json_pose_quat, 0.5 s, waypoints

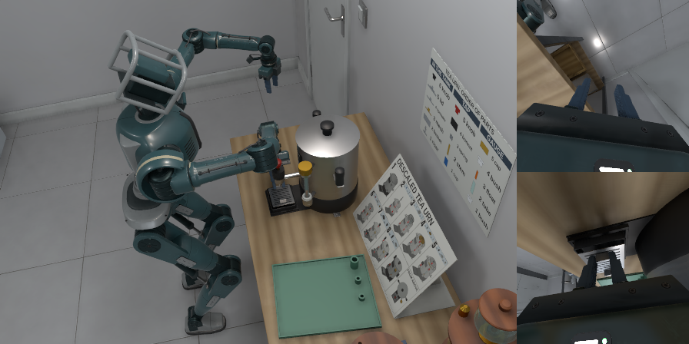R 415 -82 51, 0 -58 -82, 100 -1 0, 23. L 489 417 131, 1 0 -100, 65 76 1, 44. Base. Camera 287 -1345 1432, 3 70 -71, 98 -16 -11
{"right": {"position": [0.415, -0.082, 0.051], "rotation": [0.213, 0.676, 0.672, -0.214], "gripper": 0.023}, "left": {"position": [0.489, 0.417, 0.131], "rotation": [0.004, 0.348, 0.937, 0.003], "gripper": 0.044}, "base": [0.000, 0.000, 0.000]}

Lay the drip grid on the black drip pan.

{"right": {"position": [0.415, -0.080, 0.043], "rotation": [0.214, 0.675, 0.672, -0.216], "gripper": 0.012}}
